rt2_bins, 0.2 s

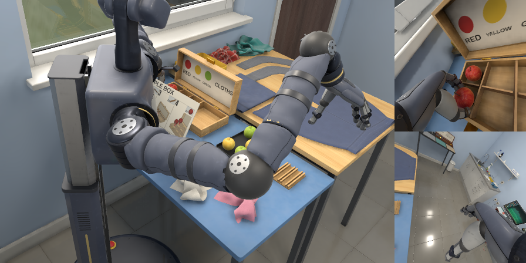R 568 -224 536, 0 0 -100, 100 0 0, 96, tips 15 -12 123, 21 106 124, 4 106 125, -13 107 122, -28 104 102. L 149 693 69, 0 0 -100, -14 -99 0, 47, tips 15 -13 124, 24 -75 125, 6 -75 125, -10 -43 56, -22 -42 51. Base. Camera 121 -965 1061, 11 79 -60, 99 -9 7

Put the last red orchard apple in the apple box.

0 128 128 128 128 128 128 0 128 128 128 128 128 128 128 128 128 128 128 128 128 128 128 128 128 124 128 128 128 170 128 128 128 128 128 128 128 128 128 128 128 128 128 128 128 128 128 128
